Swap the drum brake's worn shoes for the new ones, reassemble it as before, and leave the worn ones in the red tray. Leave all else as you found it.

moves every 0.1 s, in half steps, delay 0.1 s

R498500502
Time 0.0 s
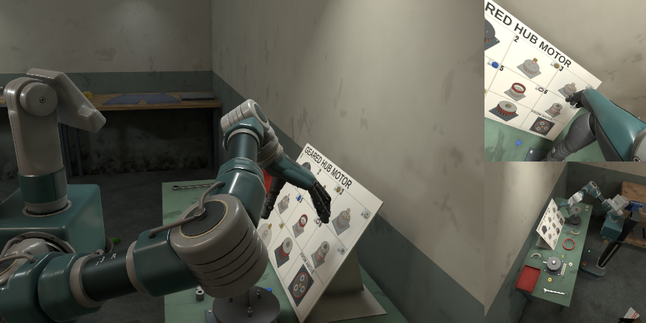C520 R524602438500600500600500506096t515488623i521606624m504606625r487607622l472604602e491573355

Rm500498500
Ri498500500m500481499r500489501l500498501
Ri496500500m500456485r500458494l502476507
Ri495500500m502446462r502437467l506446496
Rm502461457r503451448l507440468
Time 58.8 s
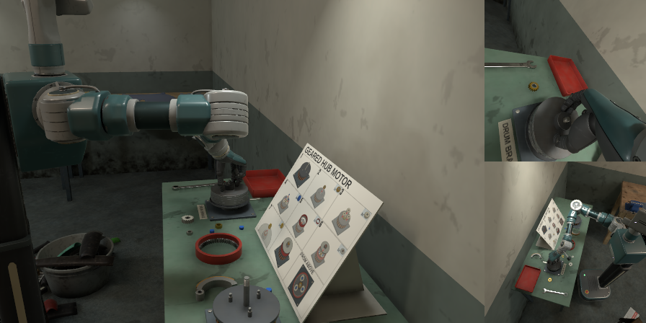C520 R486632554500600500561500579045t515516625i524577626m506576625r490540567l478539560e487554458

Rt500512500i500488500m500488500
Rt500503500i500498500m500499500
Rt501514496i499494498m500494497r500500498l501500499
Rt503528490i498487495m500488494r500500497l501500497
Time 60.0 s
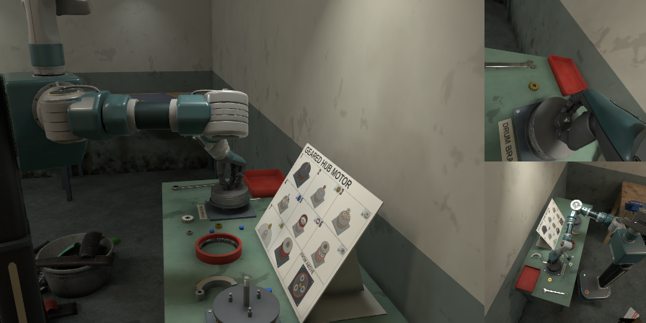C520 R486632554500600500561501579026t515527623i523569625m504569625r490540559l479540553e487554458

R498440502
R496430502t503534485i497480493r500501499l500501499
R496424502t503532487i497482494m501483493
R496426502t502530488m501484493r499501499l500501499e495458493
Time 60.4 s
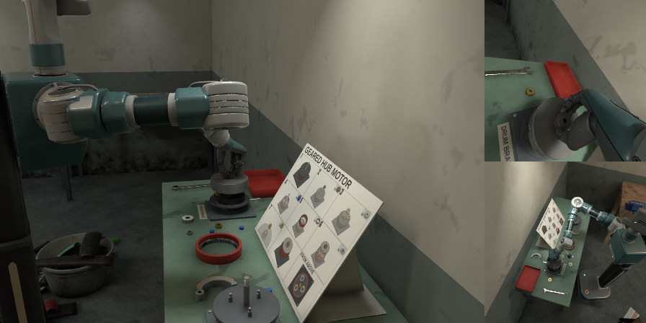C520 R486619554500600500561500579027t515527624i524569625m505569625r490541557l478541552e487547455

R487434507500502500500t502529489i498483495m500484494r499501499l500501499e494458503
R475446514500506500500t502528490i498484495m499485494
R447476525500514500500t502527490r500502499
R426506535500522500500i498485495
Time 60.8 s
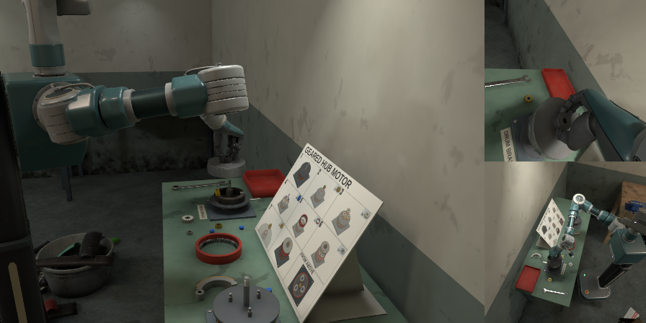C520 R480609557500600500566500575027t514527624i524568625m505569625r490542556l478542551e486541459

R414528542500524500500i498485496
R411534544500524498500t502528490e488516605
R411536544500526498500t503529489i498484495m501484494e481518609
R412534542500526500500e473528608
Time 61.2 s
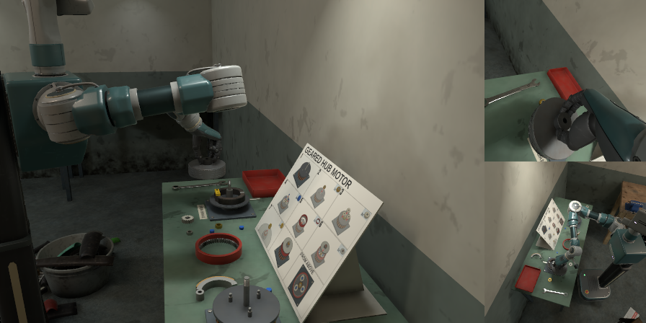C520 R462616566500600500578500562027t514527624i525568625m505569625r490543556l478542551e484544482

R414536540500524500500e463534607
R418540538500522500500t502528490i497485496m499485494e458538600
R437546528500518500500e465542575
R460550518500512500500t503527491i497486496e473542550
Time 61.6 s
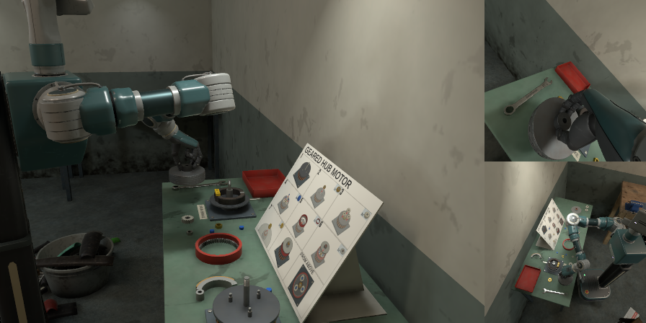C520 R445626574500600500588500548027t514527624i525568625m506569625r490543556l478542551e476552502

R481556506
R494556501t503526491m500486494e491536513
R498548498i497487496e493530507
R498536498t502525492e496522504
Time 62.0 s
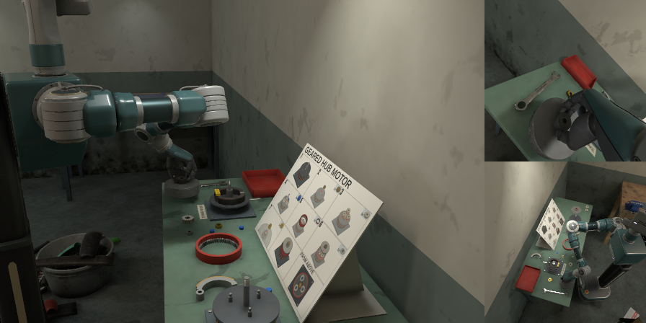C520 R443638575500600500589500546027t514526624i524568625m505569625r490543556l478542551e474561506

R498524500t503526491i498486496e496516504
R498520500t502521494i498489497m501489496e498512502
R498510500t501507498i499496499m500496499e498508502
R498502498500502500500t500500499i500501500m500501500e500502500
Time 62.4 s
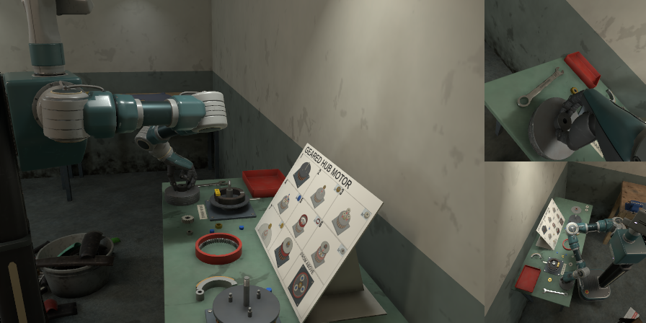C520 R443643575500600500589499546028t515525624i524568625m506569625r490543556l478542551e473563507

Rt500499500i500502500m500502500
Rt500499500i500502500m500502500
Rt500499500i500503500m500502500
Rt500494500i500506500m500506500r500499501l500499501
Rt500490500i500510500m500510500r500500503l500500503
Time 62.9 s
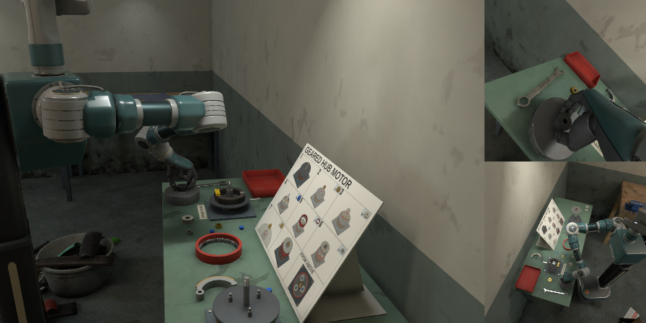C520 R443643575500600500589500545033t514523624i524571625m505572625r490543556l478542551e473563507

Rt501490501i499509500m501510500r500499504l500499504
Rt501493501i499507500m501507500r500497505l501497504
Rt501496500i500503500m501504500r500498506l501498505
R496502500i500497500m500498500r500500503
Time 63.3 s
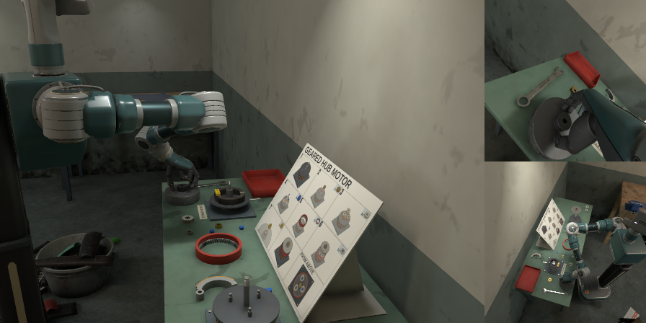C520 R443643575500600500589500545052t515515624i523582625m506582625r490541561l478539556e473563507

Rm500495500r500500502
Rt501512499i500495500m500495499r500500501
Rt502529495i499489499m500489498r500500499l501500498
R498500500t502534491i499485497m500487496r500500497
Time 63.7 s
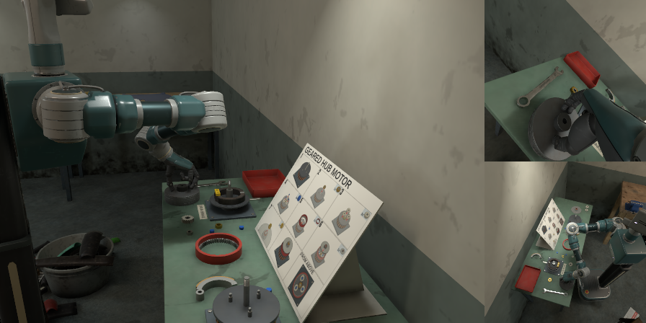C520 R443643575500600500589500545044t516519624i523577625m506578624r490541564l478539558e473563507

R498488498t499490501i500503500m500503501r500500502l500500502
R504474498i501505501m500505502r500500502l500500502
R515466489t499479502i501510501m500509502r500500502
R524472482t500493501i500502501m500502501r500500501l500500501
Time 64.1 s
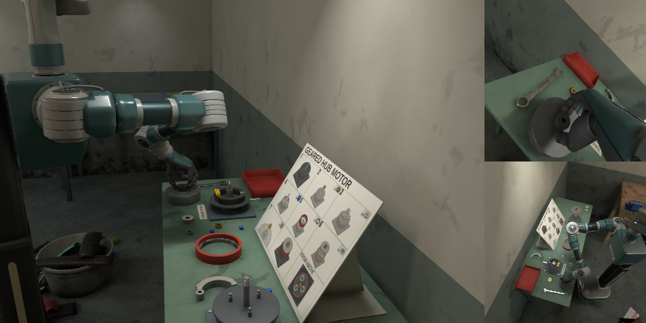C520 R444640575500600500589500545045t515517624i524577625m506577625r490541565l479539559e475561505

R524478480t500496500i500504500m500504500
R520484484t500501500
R511492491
R502498498
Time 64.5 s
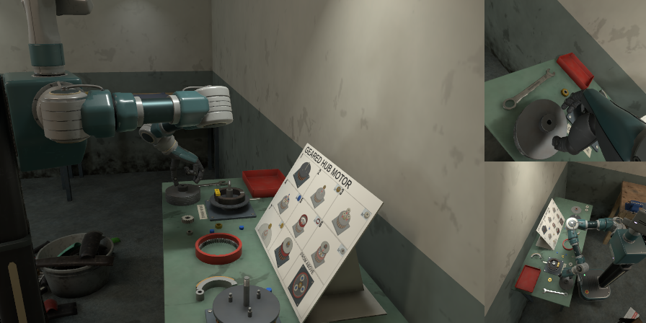C520 R449635571500600500589500545056t515511625i524582626m506582625r490541566l478539560e478558500

hold
Ri500499500
hold
Rt500497500i499503500m500495498
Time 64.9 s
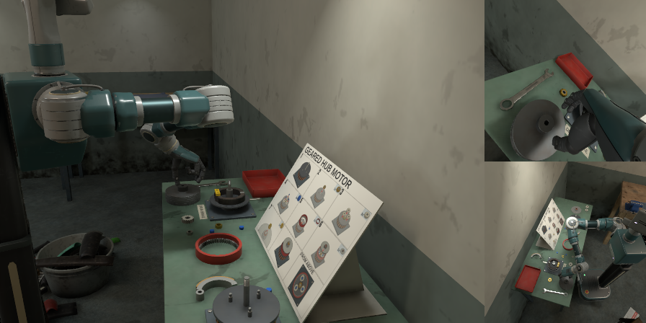C520 R449635571500600500589500545056t515512625i524582626m506583625r490541566l478539560e478558500

Rt500490501i496511501m499481489
Rt500482500i494519500m499468472
Rt500481498i493518498m500469461
Rt500487497m502483464
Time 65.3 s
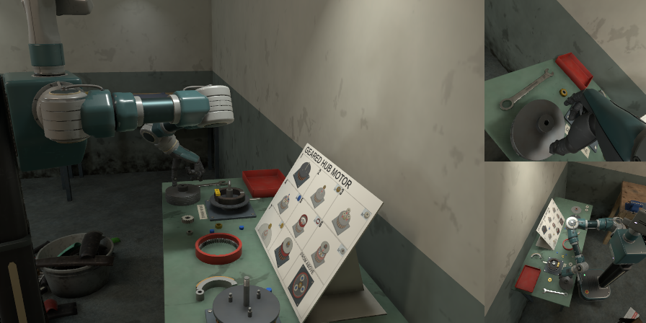C520 R449635571500600500589500545066t515494625i518601625m505549596r490541566l478539560e478558500

Ri497504498m501494479
hold
Rm500500497
hold
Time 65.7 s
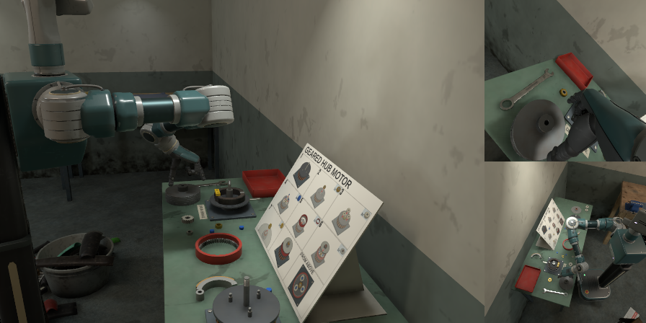C520 R449635571500600500589500545071t515488623i515605623m506544574r490541566l478539560e478558500

Rm500500499
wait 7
R505496494504502502500t500505502i500495502e507492493
R511494491506502503500t500504502i500496502e510490481
R513492487508504503500
R515492487508506503500t500504501i500496501
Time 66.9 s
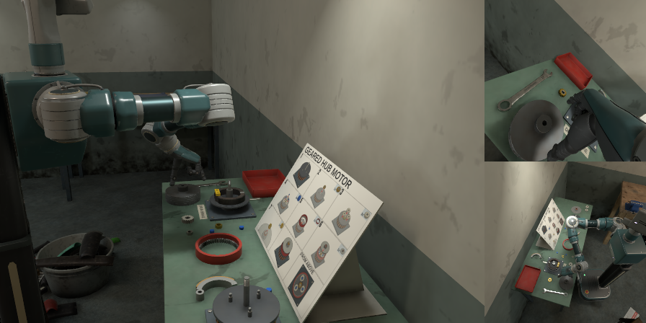C520 R451635570499600503590500544066t515491624i515601625m506544574r490541566l478539560e479557496

R515492487508504505500t500510502i500492502m500500499l501500499
R513492487508504505500t500501500i500501500m500500499l501500500
R515492485508506503500t500501499i500502498m500500501
R515492487508506503500m500500501
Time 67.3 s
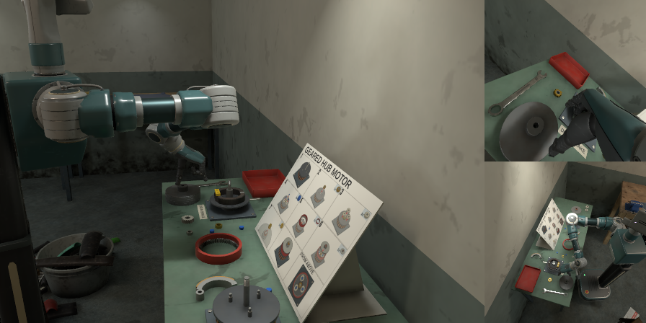C520 R455633567496600509591500541058t515497625i515596627m506544574r490541566l479539560e482557489

R513492487508504503500t500502499i500501499
R513492487508504503500t500504500i500500499
R515492487508504503500t500505500i500497498
R515492489508504503500t500505500i500506498
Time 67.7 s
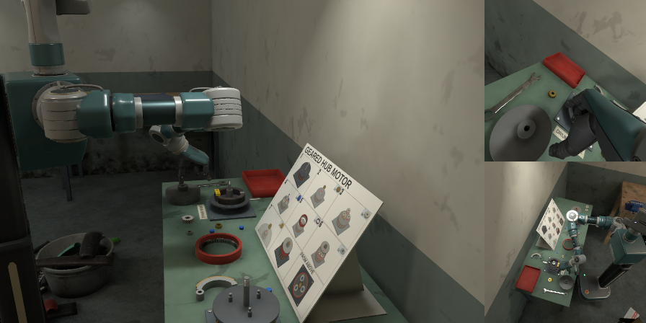C520 R458631564494599515593500538053t515499624i515592627m506544575r490541566l479539560e484557482

R513492487508506503500t500505500i500510498
R513492487508506503500t500505500e509494469
R513494487510504503500t500505500
R513492487508504503500i500493501m500500499
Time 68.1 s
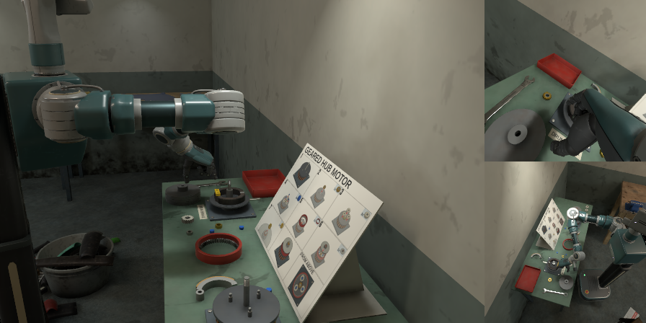C520 R462630562493597522594500534052t515506624i515602625m506544575r490541566l479539560e486557476

R515492487508506503500t501516499i501479503m500500497r500500498l500500498
R515492489508506503500t500503500i500496500m500500499r500499500l499500500
R513494487508504503500t500503500i500498499m500500501l500500501
R513492487508504503500t499501500i499497498r500500501l500500501
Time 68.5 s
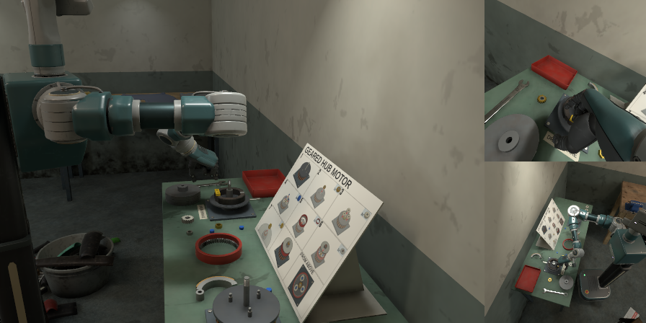C520 R466628559491596528595500530037t515515624i515590627m506544573r490540565l478539559e487558469

R515492487510504503500t500503500i500492499
R513492487510504503500i500490500
R513494487508506503500t500503500i500488500
R513494489508506501500i500488500e501500474
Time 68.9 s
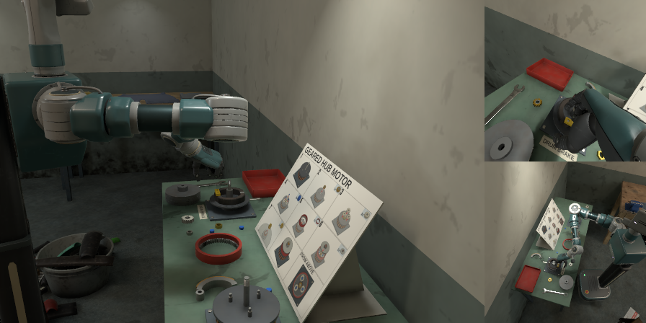C520 R469626556490593535596500527031t515517624i515581626m506544574r490540566l478539560e487559462

R513494489508504501500t500503500i500495500e501494472
R515492487508504501500t500503500i500495500e499500470
R515492487508506503500t500503500i500496500e499506466
R513492487508506503500t500504500i500494500e499502468
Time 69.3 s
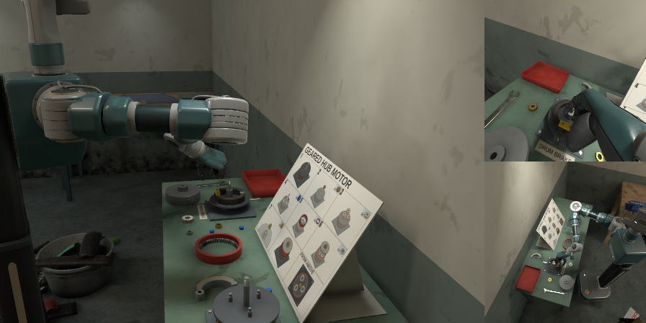C520 R473625554490591540597500524022t515520624i515571626m506544574r490540566l478539560e487559455

R511492489508504501500t500504500
R509494491508504501500t500504500
R505496494t500504500
Rt501506499i501492498m500500499l501500499
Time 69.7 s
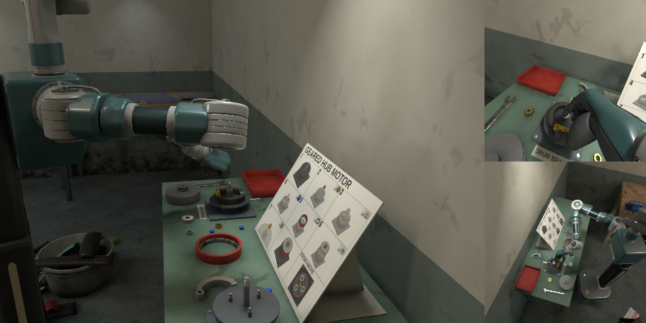C520 R476624551491588546598500520016t515525624i515567626m506544574r490540566l478539560e487559451

R498500502t501513497i502486496m500500497r500500497l501500497
Rt500501500i500499500m500500501r500500501l501500500
R498502500i498507502m500500501r500500501l500500501
R498514500m500500502
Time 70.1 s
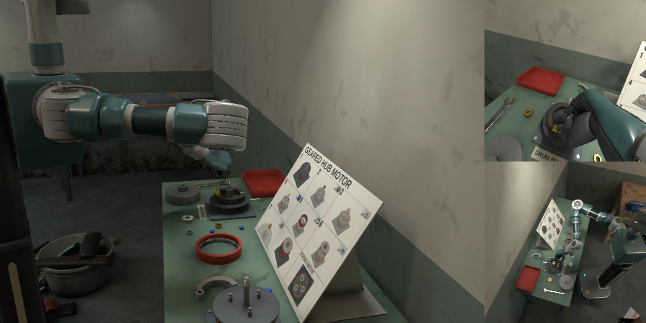C520 R476624552491588546598500520005t516532623i516560624m506543574r490540565l479539559e487559451

R498530500
R498540502i500501500
R498542502t500499500
R496538502e500518504
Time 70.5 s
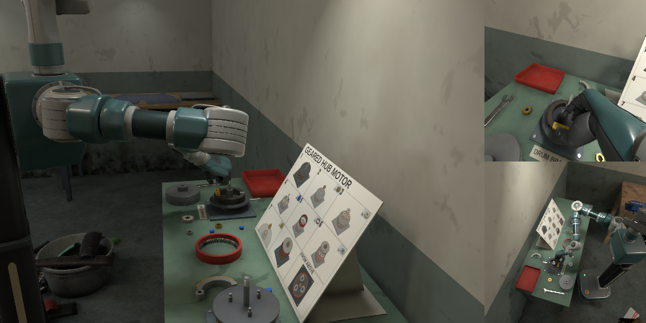C520 R476630552491588546598500520011t515528624i515565626m506544575r490540566l479539560e487564451

R496530500
R498524500
R498522500
hold
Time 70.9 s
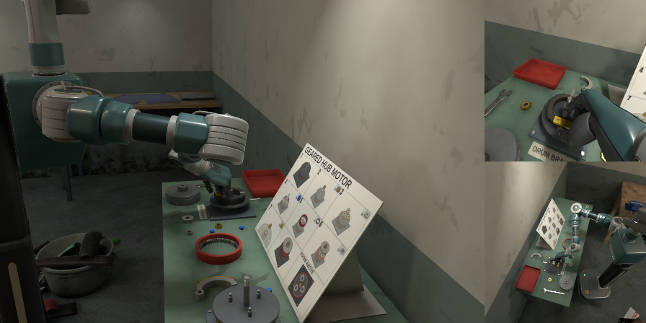C520 R476637551490588546598500520012t515528624i515565625m506544575r490540566l479539560e486568452

hold
R498502502i500502500
Rt500504500i500496500
hold
Rt500504500i500496500
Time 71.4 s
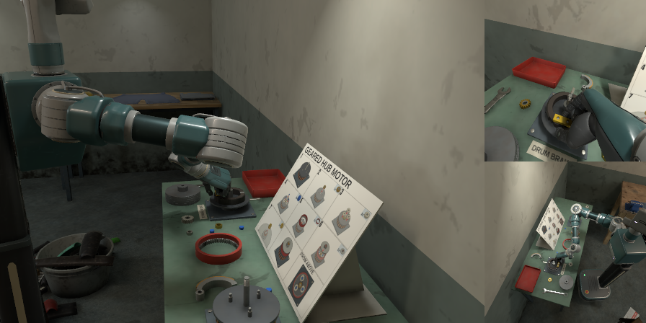C520 R476638551491588546598500520009t515529624i515562625m506544575r490540566l479539560e486568452

Rt500504500i501495500
Ri500501500
Rt500504500i500501500
Rt500504500
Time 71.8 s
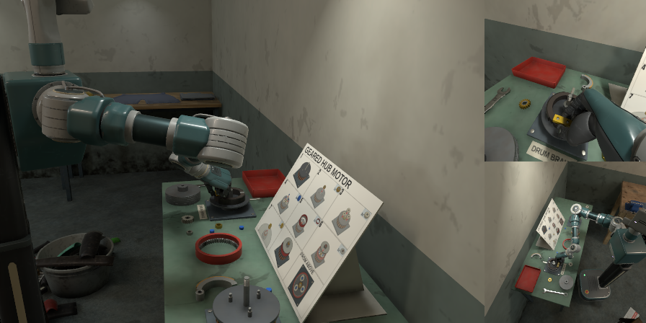C520 R476638551491588546598500520003t515534624i516562626m506544575r490540566l479539560e486568452

Rt500504500
Rt501511496i502486495m500500498r500500499l500500499
Rt503524489i505472488m500500497r500500497l500500497
Rt504534482i507464480m500500497l501500497
Ri507466481m500500497r500500497
Rm500500497r500500497l501501498
Rm500500497l500500498
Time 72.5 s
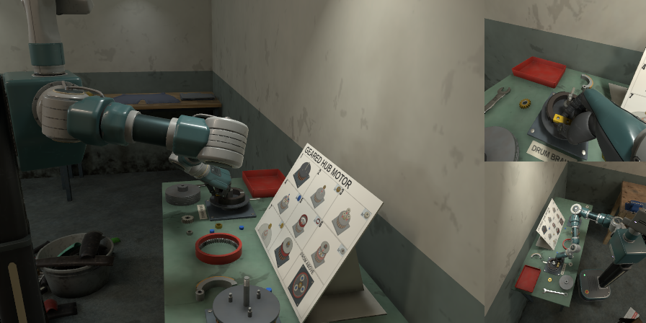C520 R476638552491588546598500520000t515537624i516559625m506544570r490540562l479539556e486568452

Rm500500497r500500497l500500498
Rm500500497l500500498
Rm500500497r500501497l500501498
R498494500
R498488500m500500497l500501498
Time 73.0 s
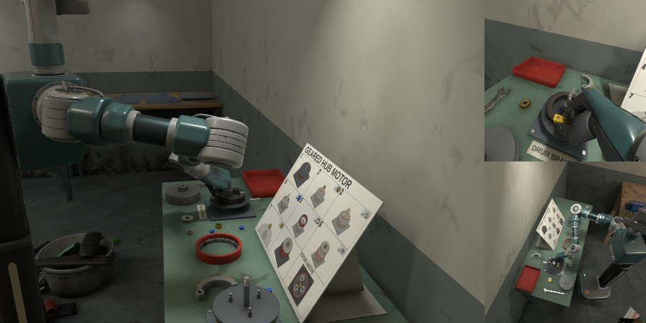C520 R476638551491588546598500520000t515537624i516559625m507544566r491541558l479540553e486568452

R498484502i507466481r499501499
R498478500
R498484500m500501499r500501499l500501499
R498486500
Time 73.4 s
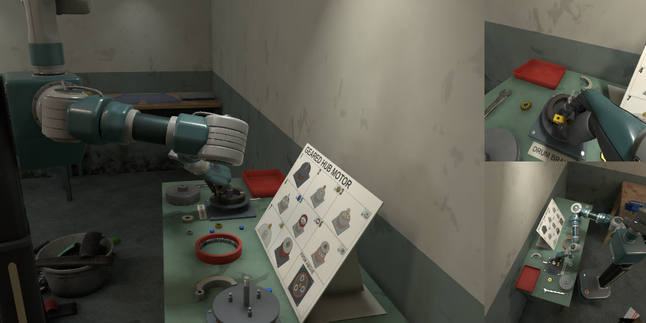C520 R476635551491588546598500520000t515537624i516559625m507544563r490542557l478541551e486566452

R498484502
R498478500t505533482r499501499e502480496
R496480500
hold
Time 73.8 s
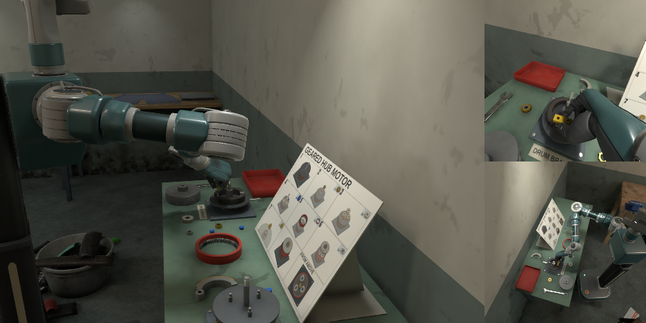C520 R476631551491588546598500520000t515537623i516559625m507545563r490543556l478542551e487563451

R498498502
hold
hold
R498480500
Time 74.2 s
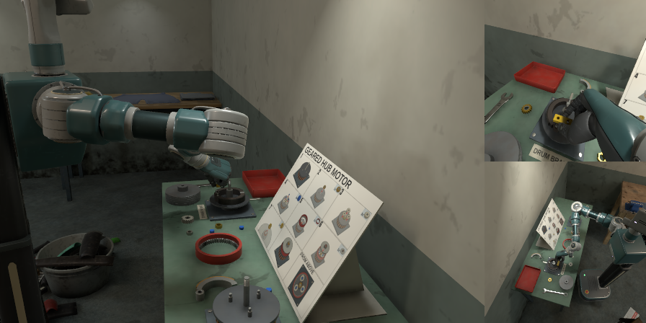C520 R476631552491588546598500520000t515537623i516559625m507545563r490543556l478542551e487563451

R496460498500498500500
R495450485500494500500
R491456467498486500500
R488480437490472497500
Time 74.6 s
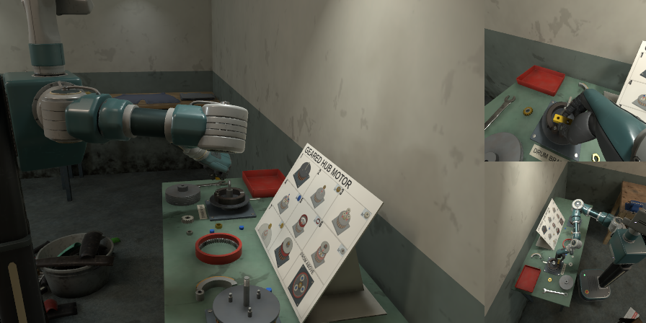C520 R476622548488588545597500525000t515537623i516559625m507545563r490543556l478542551e486558445

R483506410483460492500
R480520394479454490500
R477526387481452490500e451472383
R477528385488450495500e429494366
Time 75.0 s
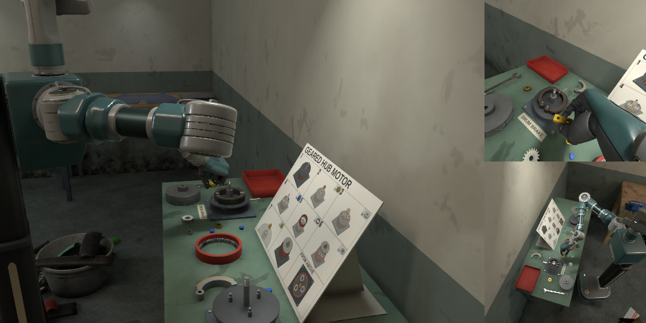C520 R472625525482594528584500555000t515537623i516559625m507545563r489543556l478542551e478553421

R479526387494450497500
R482522400498458500500
R484516420500466500500
R487516430500468500500
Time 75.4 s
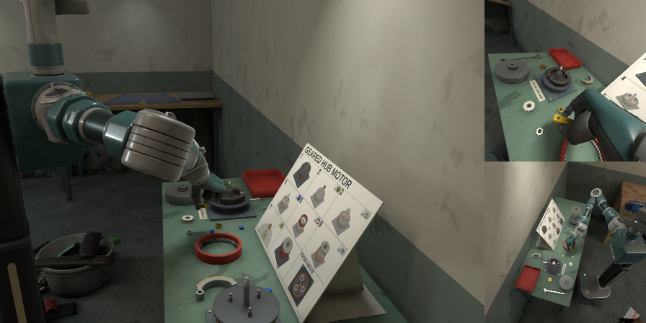C520 R468630503476595519563500578000t515537623i516559625m507545563r489543556l478542551e460555397

R487518430500468498500
R485518426498468498500
R483518426498466500500
R483518422500464504500e445504467
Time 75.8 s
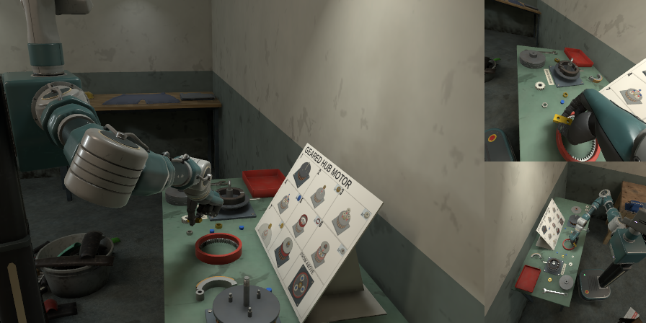C520 R465634487472595513543500590000t515537623i516559625m507545563r489543556l478542551e443560385

R486520420501464510500
R486520416503462514500
R485520410504458518500
R483524404504456520500
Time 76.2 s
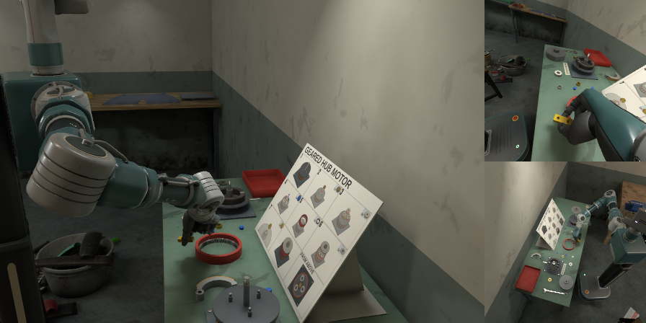C520 R462638467460592506516501599000t515537623i516559625m507545563r489543556l478542551e435560381

R486534420502464516500e514492503
R489544449499476508500e529488511
R492544477498486502500
R497540494
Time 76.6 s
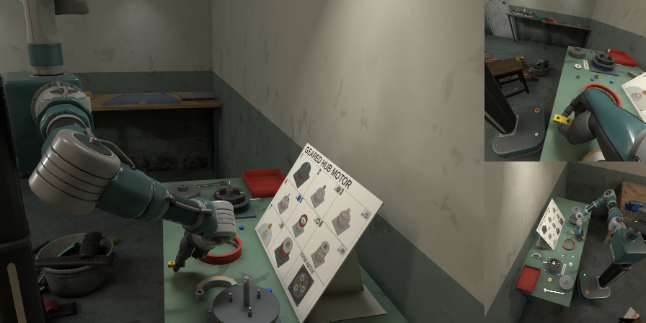C520 R459647455453588499497500600000t515537623i516559625m507545563r489543556l478542551e439559383

R498532500
R498524500t505527487i506472486
R496512502t502511496i502489496
Rt499500500i500501500
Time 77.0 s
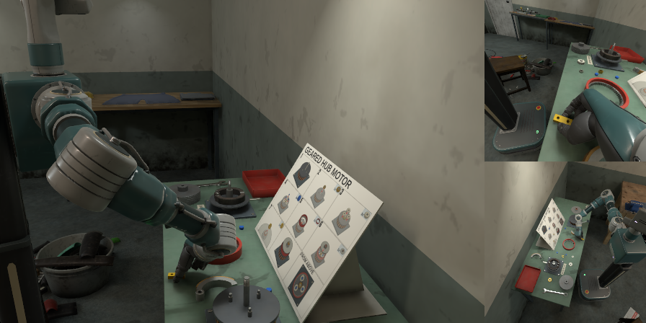C520 R459651455453588499497500600001t516536624i516559625m507545563r489543556l478542551e443559385

Rt499500500i500502500
Rt499499500i499502500
Rt499498500i499502500
Rt499493500i499505500m500500501r500500501l500500501
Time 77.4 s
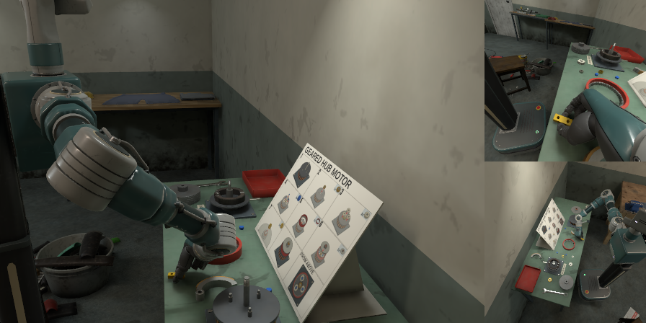C520 R459651455453588498497500600003t516535623i515562625m507545563r489543556l478542551e443559385

Rt499488500i499509500m500498504r500499504l500498504
Rt499487501i500511501m500499503l500499503
Rt499488501i500511501m500499507r500498506l501498505
Ri499509501m500500506r500500504l501500503
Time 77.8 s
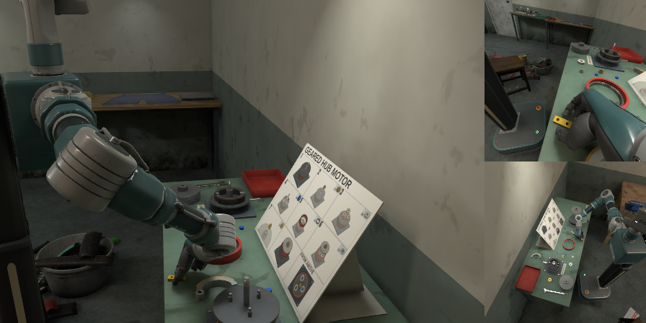C520 R459652455453588499497500600016t516525623i516569625m507544568r490541561l478540555e443559385

Rt499499501i500503501m499500507r500499506l501499505
Rt500512498i501490498m500500502r500500502l501500502
Rt501525494i502478494m500500498r500500499l501500499
Rt502535487i504467487r500500497
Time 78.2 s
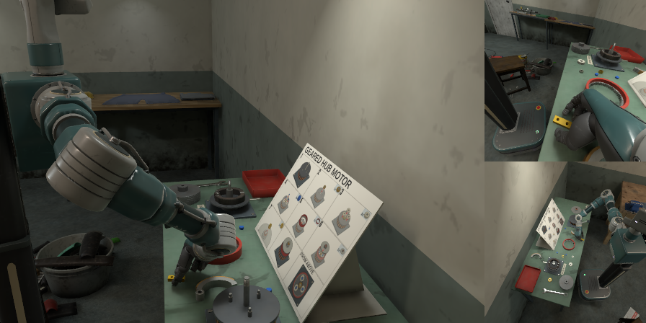C520 R459652455453588498497500600003t517534622i517560623m507543572r490541564l479540558e443559385

Rt498490503i498508503m500500502r500500502l500500501
Rt498486503i498511503m500500502r500500502
Rt497485503i496512503m500500503r500500502
Rt497487502i497510502r500500501l500500501
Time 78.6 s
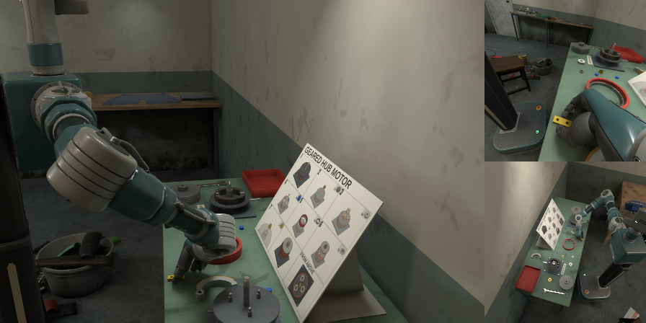C520 R459651455453588498497500600011t516528624i516565625m507543573r490541565l479539559e443559385

R500494500t497490501i498509501
R500478500
R498456504t499499500i499503500
R497442508t501505499i501496499
